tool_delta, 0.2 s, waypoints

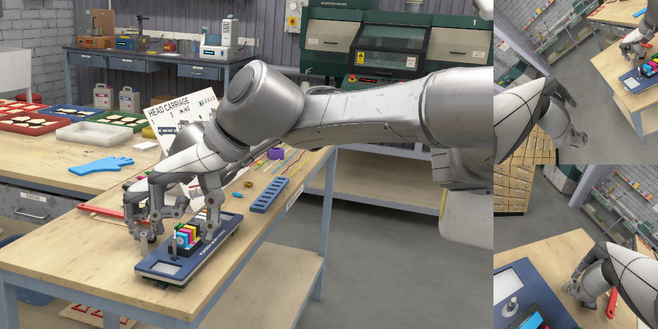R -200 498 997, 0 100 0, -100 0 0, 3, tips 16 36 134, 17 63 135, 7 47 74, -11 44 66. L -76 322 663, 0 100 0, 97 0 -25, 37, tips 13 -14 134, 16 -88 136, 7 -47 80, -11 -43 71. Base. Camera 551, 2 31 95, 100 -5 0

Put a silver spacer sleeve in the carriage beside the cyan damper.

R501499487500500500497t501507498i501493498m500500497r500501498 L500500500500500500499t500500500i500500500m500500500r500500500 B500500500
